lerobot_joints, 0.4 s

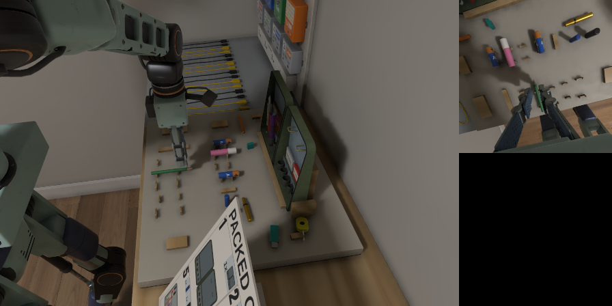R joints 42 56 74 125 112 -60 74, 402 107 80, 0 0 -100, -2 -100 0, 20. Torso joints 408. Base. Camera 449 -481 618, 8 73 -68, 99 -15 -4
{"j1.pos": 41.7, "j2.pos": 56.0, "j3.pos": 74.2, "j4.pos": 125.1, "j5.pos": 112.3, "j6.pos": -59.5, "j7.pos": 73.6, "grip.pos": 15, "t1.pos": 408.3, "forward.pos": 0.0, "left.pos": 0.0, "turn_left.pos": 0.0}

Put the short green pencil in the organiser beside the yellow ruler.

{"j1.pos": 40.3, "j2.pos": 56.9, "j3.pos": 71.9, "j4.pos": 125.1, "j5.pos": 110.1, "j6.pos": -58.6, "j7.pos": 73.8, "grip.pos": 15, "t1.pos": 408.3, "forward.pos": 0.0, "left.pos": -0.1, "turn_left.pos": 0.0}
